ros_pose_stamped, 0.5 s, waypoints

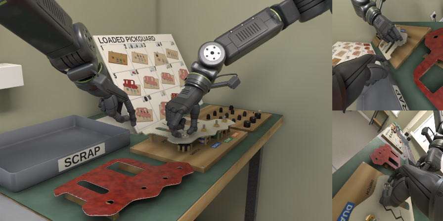R 433 42 31, 0 5 -100, -16 99 5, 12, tips 14 22 91, 14 57 92, 5 36 62, -8 34 55, -18 33 50. L 496 190 66, 13 4 -99, -27 96 0, 0, tips 28 -66 80, 24 -92 102, 5 -33 54, -8 -32 50, -19 -32 46. Base. Camera -68 461 273, 78 -57 -26, -59 -81 1
right_pose: {position: {x: 0.4328, y: 0.0416, z: 0.0310}, orientation: {x: -0.079, y: 0.997, z: 0.026, w: 0.001}}
right_gripper: {position: 0.0124}
right_thumb: {thumb_x: 0.0139, thumb_y: 0.0218, thumb_z: 0.0907}
right_index: {index_x: 0.0141, index_y: 0.0575, index_z: 0.0920}
right_middle: {middle_x: 0.0053, middle_y: 0.0362, middle_z: 0.0625}
right_ring: {ring_x: -0.0083, ring_y: 0.0337, ring_z: 0.0552}
right_little: {little_x: -0.0182, little_y: 0.0327, little_z: 0.0498}
left_pose: {position: {x: 0.4956, y: 0.1903, z: 0.0659}, orientation: {x: -0.134, y: 0.989, z: 0.009, w: 0.068}}
left_gripper: {position: 0.0000}
left_thumb: {thumb_x: 0.0275, thumb_y: -0.0657, thumb_z: 0.0798}
left_index: {index_x: 0.0239, index_y: -0.0924, index_z: 0.1022}
left_middle: {middle_x: 0.0046, middle_y: -0.0333, middle_z: 0.0541}
left_ring: {ring_x: -0.0083, ring_y: -0.0319, ring_z: 0.0496}
left_little: {little_x: -0.0185, little_y: -0.0320, little_z: 0.0459}
base: {forward: 0.0000, left: 0.0000, turn_left: 0.000}

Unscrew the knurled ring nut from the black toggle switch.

right_pose: {position: {x: 0.4345, y: 0.0405, z: 0.0297}, orientation: {x: 0.026, y: 0.999, z: 0.031, w: 0.001}}
right_gripper: {position: 0.0060}
right_thumb: {thumb_x: 0.0149, thumb_y: 0.0258, thumb_z: 0.0907}
right_index: {index_x: 0.0144, index_y: 0.0540, index_z: 0.0921}
right_middle: {middle_x: 0.0052, middle_y: 0.0362, middle_z: 0.0626}
right_ring: {ring_x: -0.0083, ring_y: 0.0338, ring_z: 0.0555}
right_little: {little_x: -0.0179, little_y: 0.0322, little_z: 0.0491}
left_pose: {position: {x: 0.4960, y: 0.1908, z: 0.0657}, orientation: {x: -0.134, y: 0.989, z: 0.010, w: 0.068}}
left_gripper: {position: 0.0003}
left_thumb: {thumb_x: 0.0275, thumb_y: -0.0658, thumb_z: 0.0796}
left_index: {index_x: 0.0238, index_y: -0.0915, index_z: 0.1024}
left_middle: {middle_x: 0.0046, middle_y: -0.0333, middle_z: 0.0540}
left_ring: {ring_x: -0.0084, ring_y: -0.0320, ring_z: 0.0495}
left_little: {little_x: -0.0184, little_y: -0.0316, little_z: 0.0463}
